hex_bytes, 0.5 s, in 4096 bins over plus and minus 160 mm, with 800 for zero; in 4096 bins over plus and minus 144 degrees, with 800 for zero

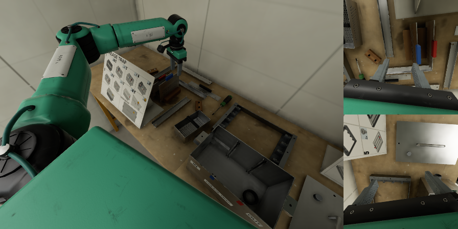R 593 362 120, 1 100 0, -52 0 -86, 110. L 21 423 633, 0 100 -1, -51 1 86, 53. Base. Head 31 52. Camera 643, 0 79 62, 100 0 0

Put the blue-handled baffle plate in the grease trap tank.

8008008008008008000007DA9AC8BB7FF7FF7278B9800800800800800
